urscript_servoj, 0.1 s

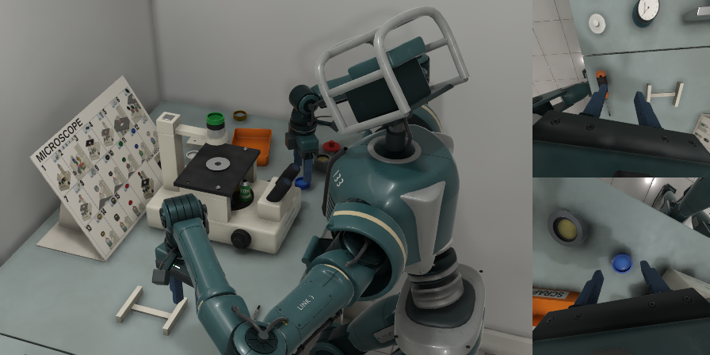R joints 110 88 -116 130 -93 85 7, 316 -350 54, 0 0 -100, -58 81 0, 66. L joints 117 78 -98 126 -75 101 122, 333 317 177, 1 0 -100, 95 -30 1, 48. Torso joints 292. Base. Camera -154 1235 1161, 28 -78 -56, -94 -33 -1
servoj([1.9269, 1.5283, -2.0298, 2.2752, -1.6309, 1.4805, 0.1270]) # right
rq_move(102) # right
servoj([2.0341, 1.3616, -1.7139, 2.2059, -1.3114, 1.7591, 2.1278]) # left
rq_move(143) # left
set_torso([0.292])
set_base([0.000, 0.000, 0.0000])

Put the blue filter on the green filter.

servoj([1.9083, 1.5306, -2.0389, 2.2750, -1.6520, 1.4598, 0.1260]) # right
set_base([0.000, 0.000, 0.0001])
